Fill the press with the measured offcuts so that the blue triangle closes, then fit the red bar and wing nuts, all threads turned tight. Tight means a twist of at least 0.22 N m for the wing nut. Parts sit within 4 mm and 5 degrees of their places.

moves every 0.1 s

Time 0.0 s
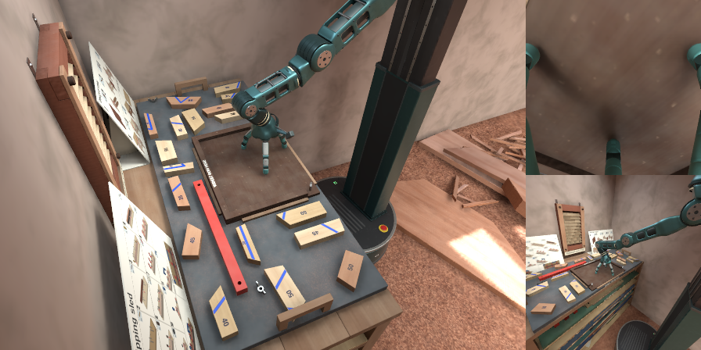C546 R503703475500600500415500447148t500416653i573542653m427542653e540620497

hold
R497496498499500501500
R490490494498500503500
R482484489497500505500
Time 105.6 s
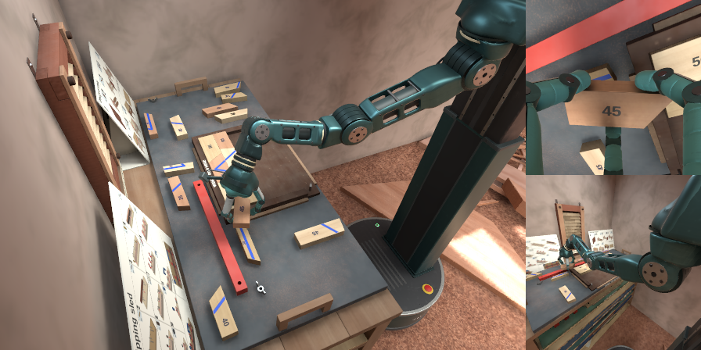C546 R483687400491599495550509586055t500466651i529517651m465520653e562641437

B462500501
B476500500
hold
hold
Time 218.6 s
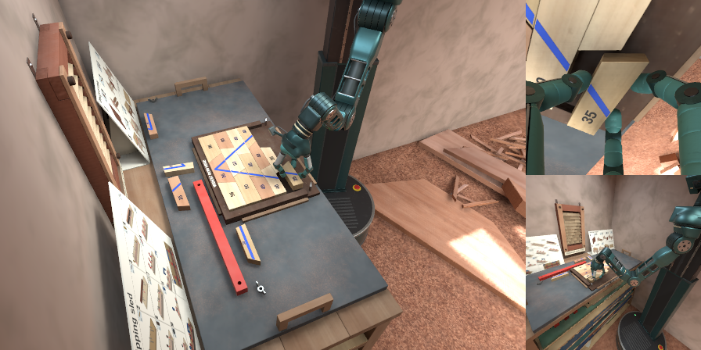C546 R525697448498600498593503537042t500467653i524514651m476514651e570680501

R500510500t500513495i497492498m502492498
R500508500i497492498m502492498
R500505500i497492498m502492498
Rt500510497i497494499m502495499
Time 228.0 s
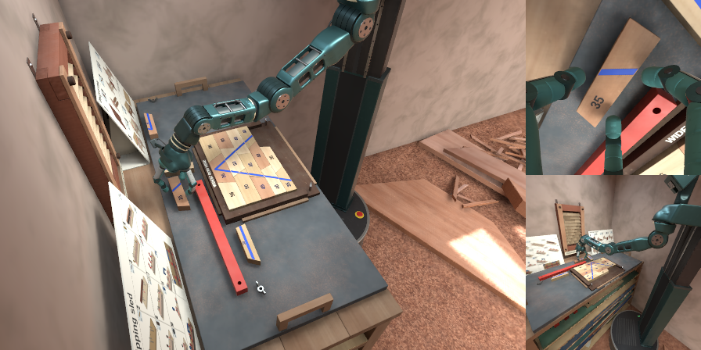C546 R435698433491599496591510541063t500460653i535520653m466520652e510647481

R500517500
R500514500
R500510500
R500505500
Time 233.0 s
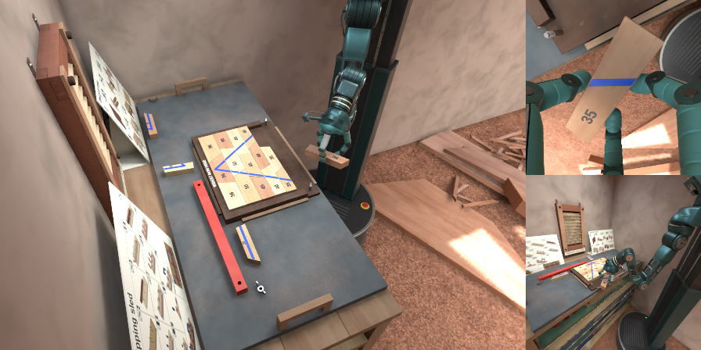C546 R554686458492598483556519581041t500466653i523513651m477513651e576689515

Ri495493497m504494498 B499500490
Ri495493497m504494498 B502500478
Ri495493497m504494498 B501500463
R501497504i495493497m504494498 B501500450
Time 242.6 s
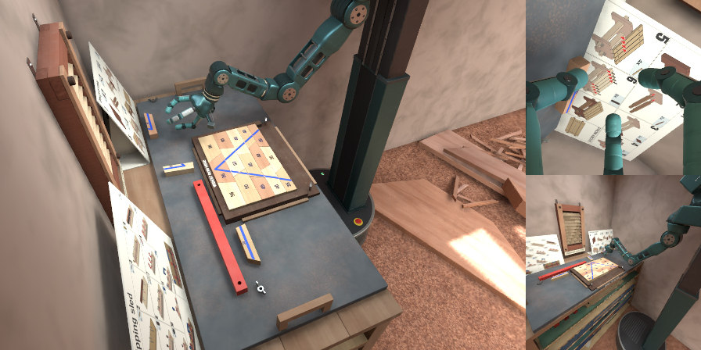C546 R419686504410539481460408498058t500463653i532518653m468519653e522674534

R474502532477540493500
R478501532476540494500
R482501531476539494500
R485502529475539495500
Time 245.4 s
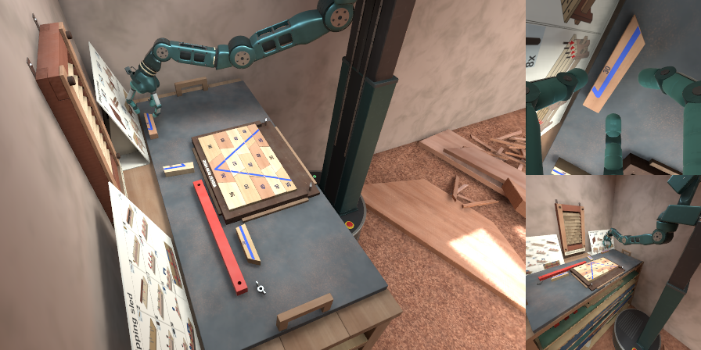C546 R391689521487599499592512536058t500463653i532518653m468519653e483640538

hold
hold
hold
hold
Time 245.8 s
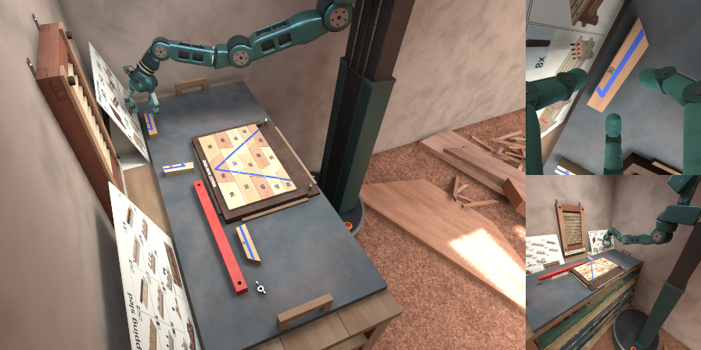C546 R393686521486599499592513536058t500463653i532518653m468519653e480639537

hold
hold
hold
hold
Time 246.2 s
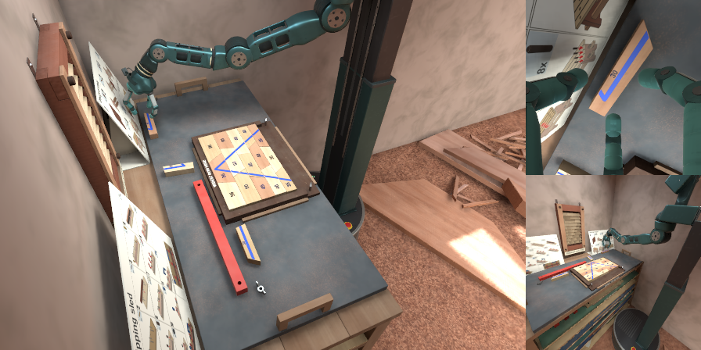C546 R391688521487599499592512537058t500463653i532518653m468519653e481640537

hold
hold
R501508499500500499500
R503515499500500498500
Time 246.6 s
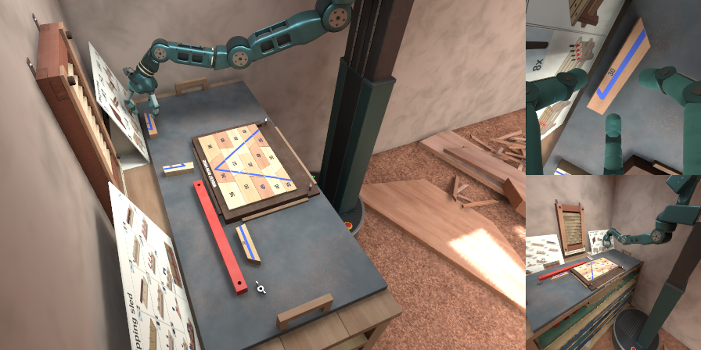C546 R392690521488599499592512536058t500463653i532518653m468519653e481640537

R506517499500500497500
R506515500
R504511500500500499500
R501509500
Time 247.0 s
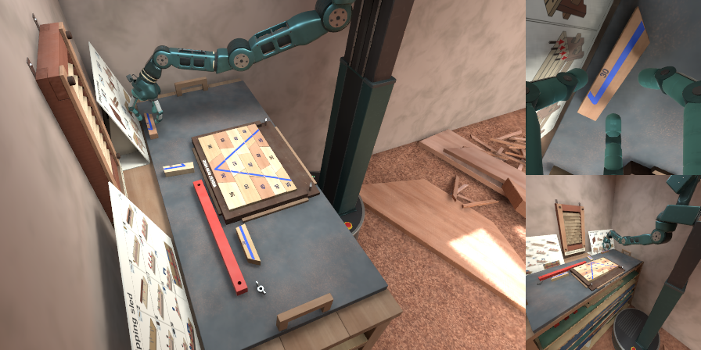C546 R394695521490599499593510536058t500463653i532518653m468519653e481642537

R499510499
R500514500
R500516500
R500517500
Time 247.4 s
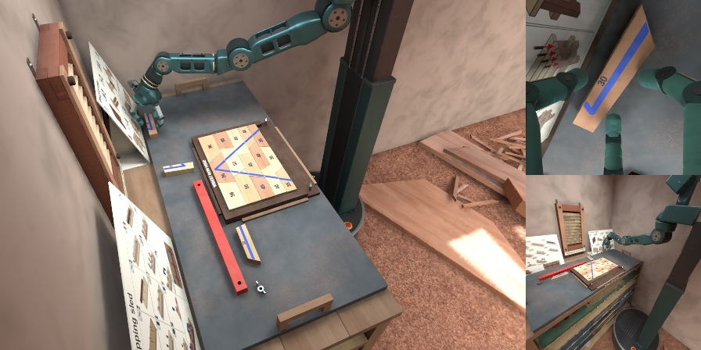C546 R394701521490600499593509536058t500463653i532518653m468519653e481641537

R500513500
R500509500
R500505500
hold
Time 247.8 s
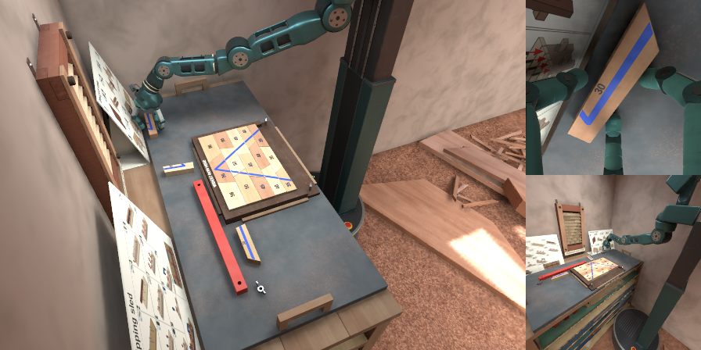C546 R394705521490600499593509536058t500463653i532518653m468519653e481640536

hold
Rt500503500i497498500m503498500
Rt500509500i492495500m508495500
Rt500512500i489494500m511494500
Rt500512500i490494500m511494500
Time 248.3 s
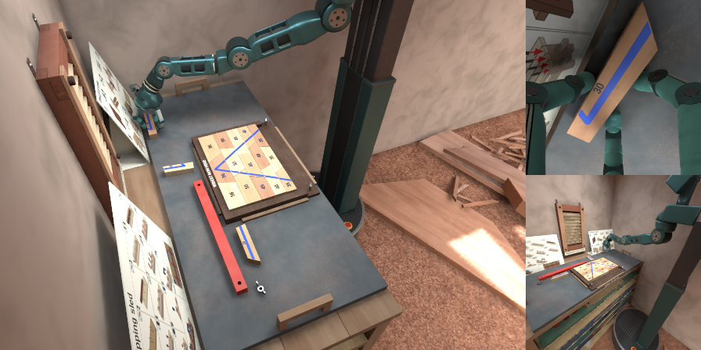C546 R394705521490600499593510536044t500470653i526515653m474515653e481640536

Rt500503499i496497498m504498498
Rt500506497i492496496m507496496
Rt500509495i488493493m511493493
Rm510494495
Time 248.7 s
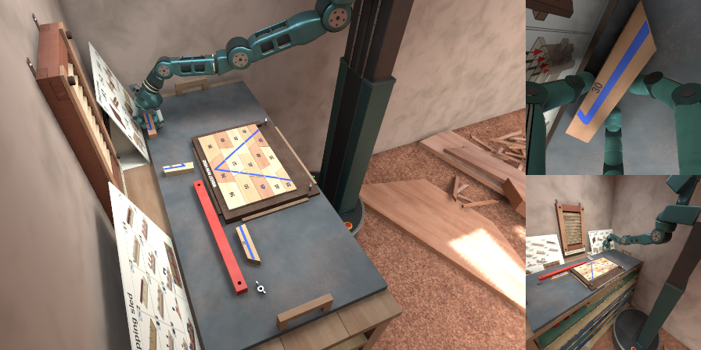C546 R394705521490600499593509536035t500470653i520512651m479512650e481640536

Rt500512496i489494496m510494496
Ri492495497
hold
hold
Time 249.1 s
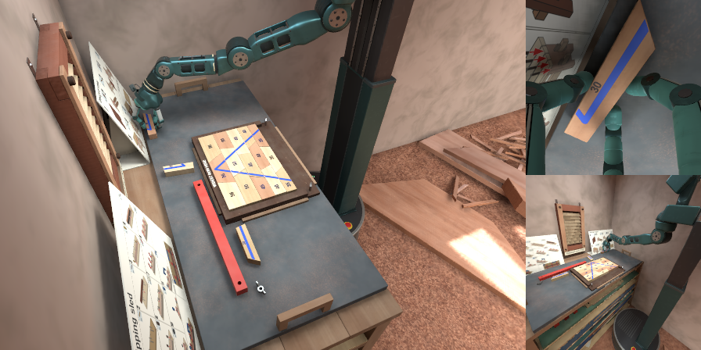C546 R394705521490600499593509536033t500469653i519511651m481511650e481640536

R500484500
R500468502502497500500
R505462510511488499500
R510466518519477498500
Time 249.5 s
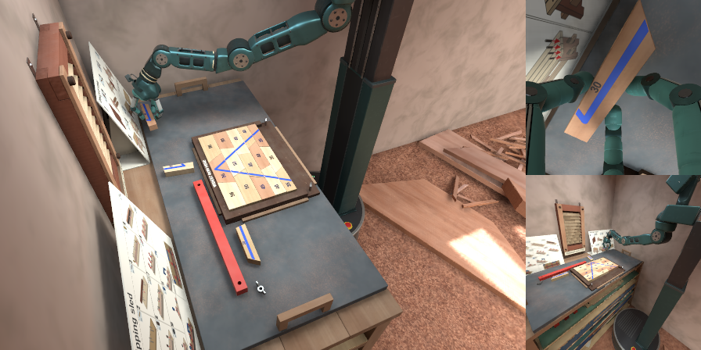C546 R395695523491599504590507544033t500469653i519511651m481511650e481642537

R513473520524469496500
R513480519526464495500
R513486513525462494500
R512491506523461494500
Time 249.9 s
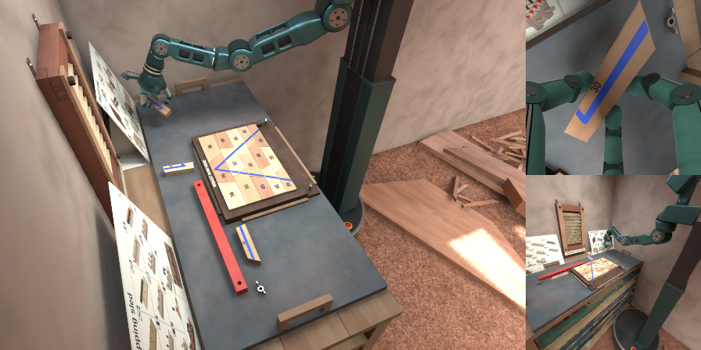C546 R400685531486592537552476582033t500469653i519511651m481511650e482642535

R511495497522460494500
R509498489520458494500
R507500480518458495500
R506502473516457496500
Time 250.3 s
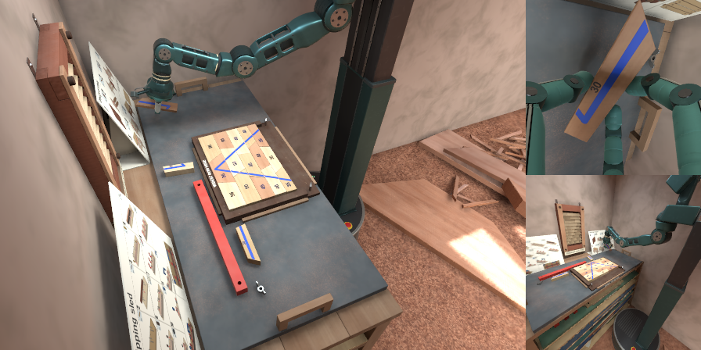C546 R403684527469583547503452588033t500469653i519511651m481511650e484645530

R507504467515457497500
R507504462514456498500
R509504456513456498500
R510504451512456499500
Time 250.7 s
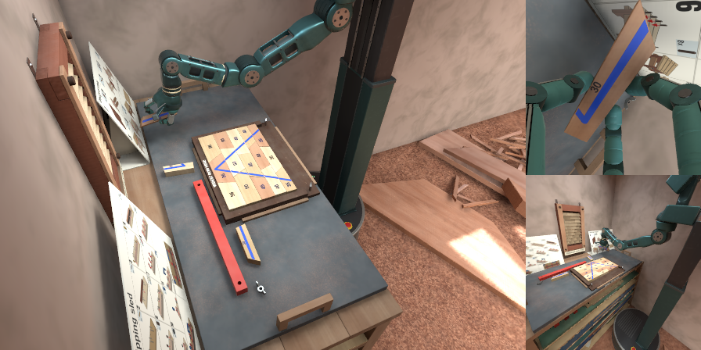C546 R405685511445575535452437561033t500469653i519511650m481511650e489649522

R513504447511456500500
R516503444510456501500
R519501443510456503500
R522499443510456504500
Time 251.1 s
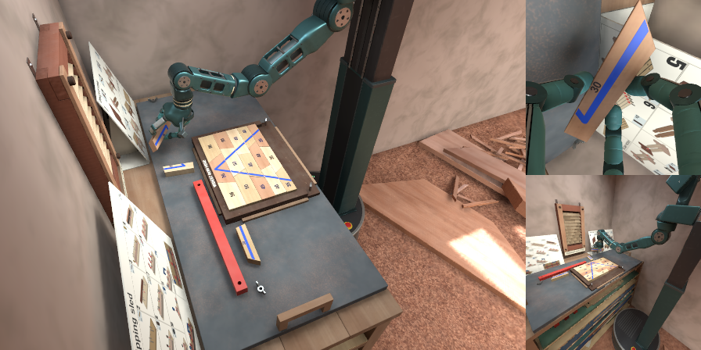C546 R412686484429570501430429504033t500469653i519511650m482511650e495654514

R526498443509457505500
R528496444509458506500
R532495446509459507500
R536493448509460508500
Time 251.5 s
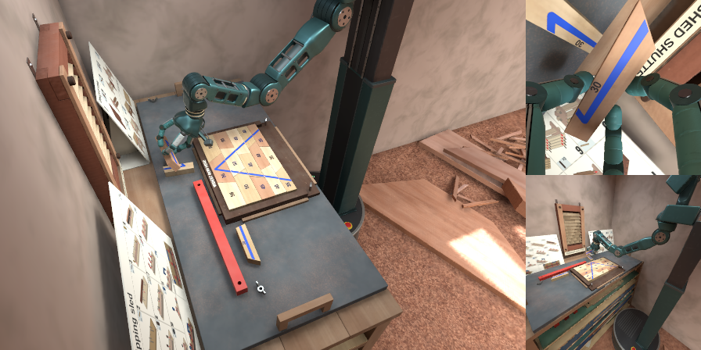C546 R422685462431567471445426460033t500469653i519511650m482511650e502658507

R541492452510461507500
R545492456511461507500
R548492460511461508500
R551493463511461509500
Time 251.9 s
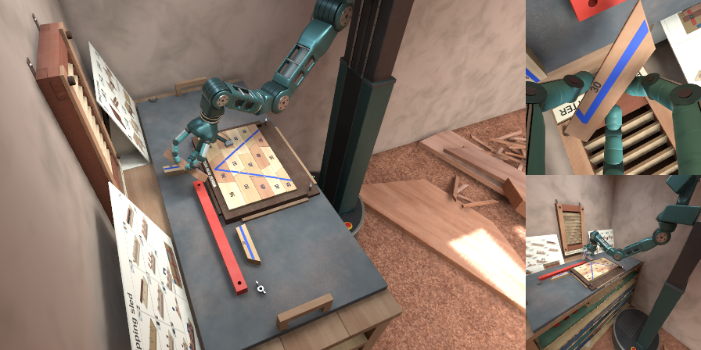C546 R443681440451567444492433426033t500469653i519511650m482511650e511662501

R554494467512461510500
R556494472513461510500
R559495478514461511500
R561495482514462512500
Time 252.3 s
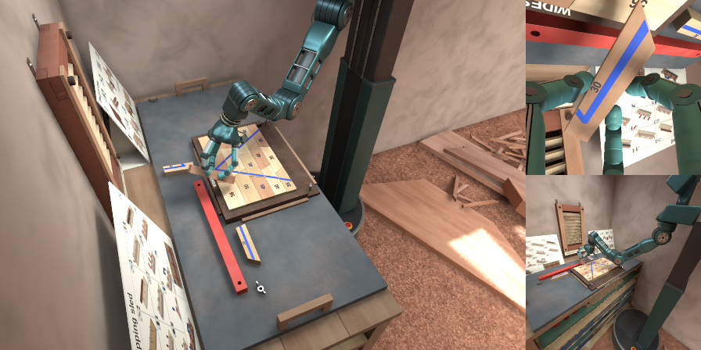C546 R468679428474573437544451425033t500469653i519511650m482511650e521665496

R563498489515462512500
R564500495516461512500
R563503503517462513500
R563506509518462513500
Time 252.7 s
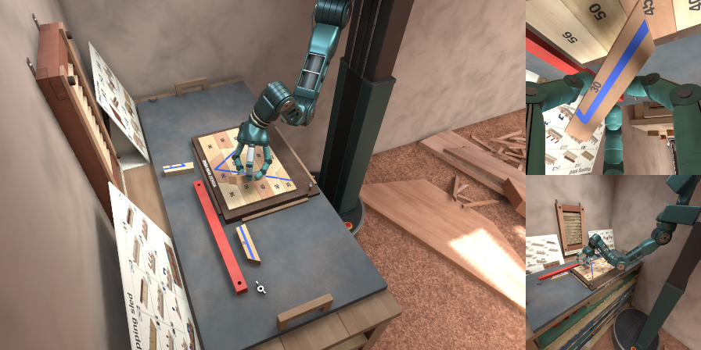C546 R495680427493585447586478453033t500469653i519511650m482511650e533670494

R560509517519463513500
R557513524520464513500
R552517532522465513500
R547519537523467512500
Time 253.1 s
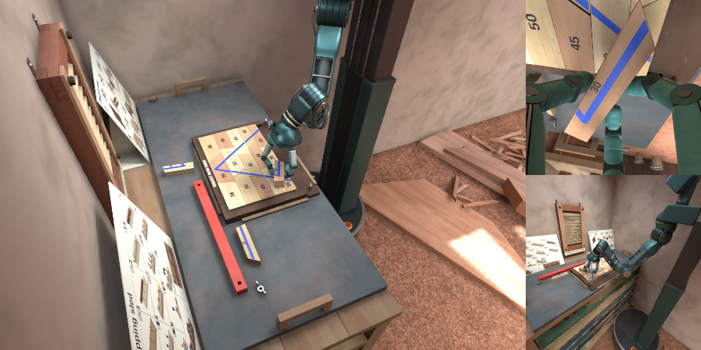C546 R519686438497596473600503500033t500469653i519511650m482511650e547678498

R540520539522470511500
R531519537519475509500
R522515529515481506500
R514509519511487503500
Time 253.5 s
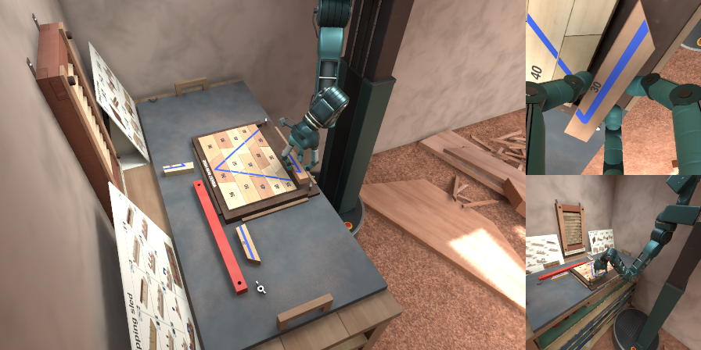C546 R530693451491599494594510532033t500469653i519511650m482511650e556684507

R506504509506494501500
R502501503
hold
R500500500
hold
R500501500
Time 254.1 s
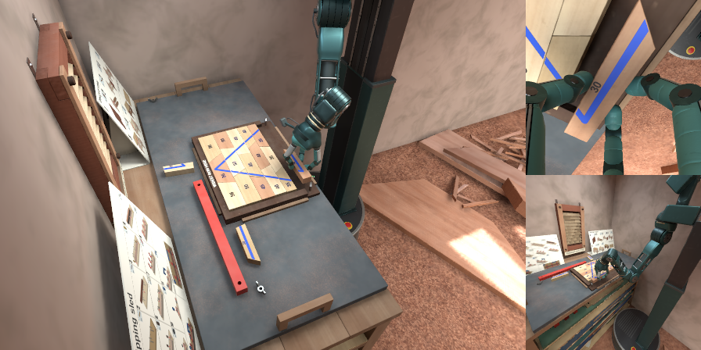C546 R532694454490600499592509537033t500469653i519511650m482511650e557685508

R500503499500499500500
R500507499
R500511500
R500514501
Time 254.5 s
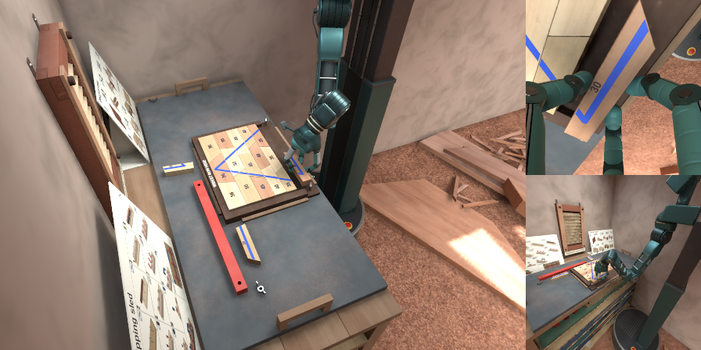C546 R532698453491600499592509538033t500469653i519511650m482511650e557686509

R500514500
R500510500
R500507500
R500504500
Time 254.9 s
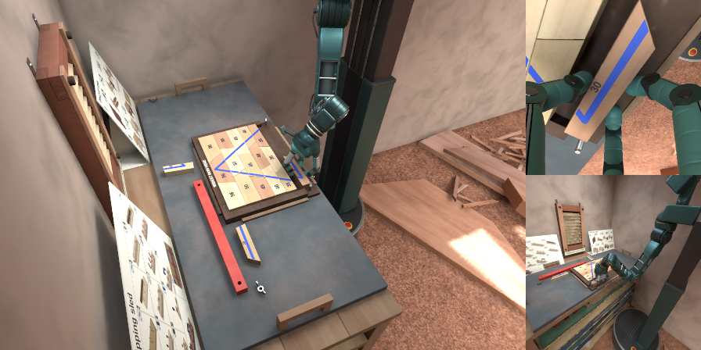C546 R532702453491600499592509538033t500469653i519511650m482511650e557687512

R500502500
Rt500509497i497498498m503498499
Rt500502499i505503501m495503501
Rt500498500i510506502m490506502
Rt500497500i511506502m489506502
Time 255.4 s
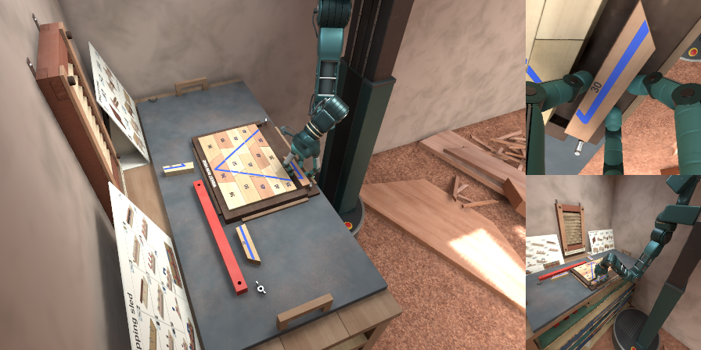C546 R532702453490600499592509538039t500468653i522513651m478513651e557687513

Ri510506502m490506502
Ri504502501m496502501
hold
R500500500499500501500i499499500
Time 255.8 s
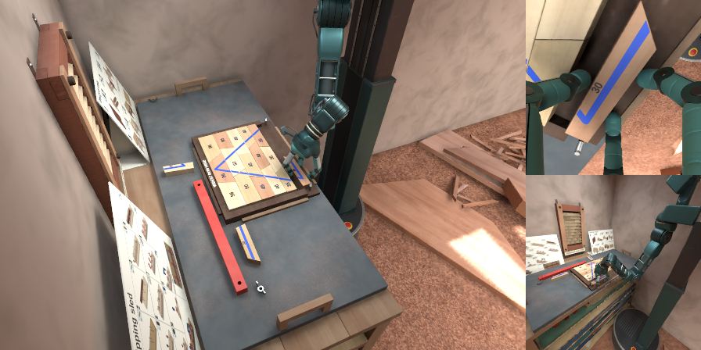C546 R532702453490600499592509538053t500466653i531518653m470518653e557687513

R500499501496500507500
R501497501493500513500
R502495501492500516500
R502495501492500516500m501500500
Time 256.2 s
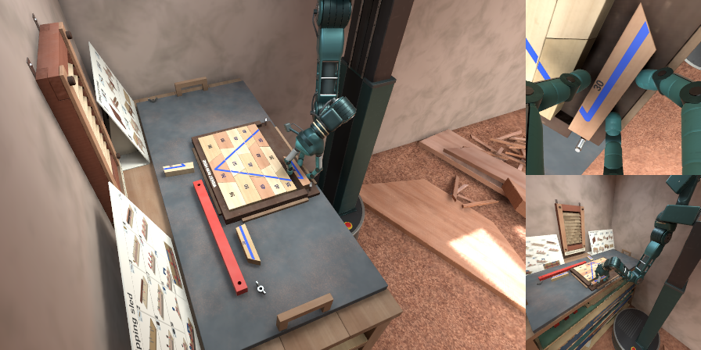C546 R532701453475596491589526537053t500466653i530517653m470517653e561689518

R501497501494500511500
R500499500496500506500
R496500498
R493500497500500501500
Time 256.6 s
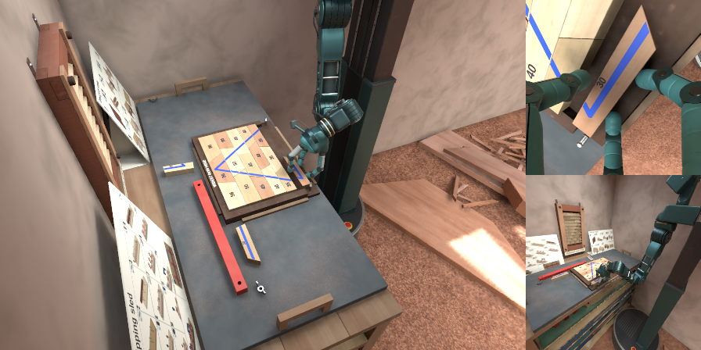C546 R531700453465592485586538535052t500466653i530517653m470517653e562691522

R491500495
R491500495
R491500495
R493500496
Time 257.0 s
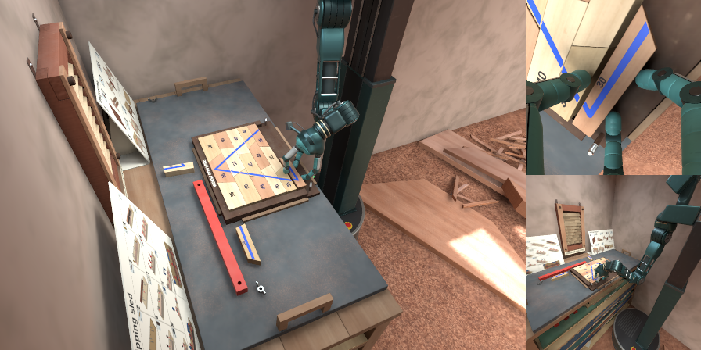C546 R528700451464592486586538535052t500466653i530517653m470517653e561690521

R495500497
R497500499
hold
hold
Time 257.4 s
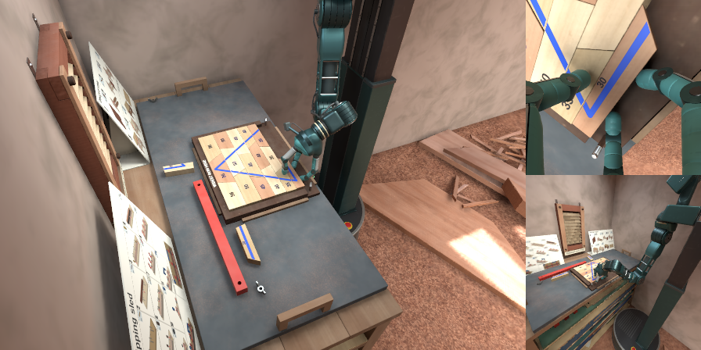C546 R527700451465592486586538535052t500466653i530517653m470517653e561690520

R501498500
R504495502500500500500i499500499
R505488502502500496500
R503481501505500491500t500498500i502501500m498501500
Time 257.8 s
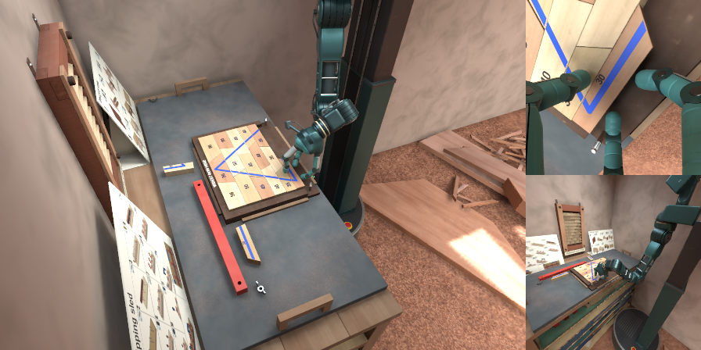C546 R528698451466593487586536535052t500466653i529517652m470517653e561689518

R494476497508502486500
R482476494509504484500t500498500m498501500
R463486488507508488500
R446498485505513494500
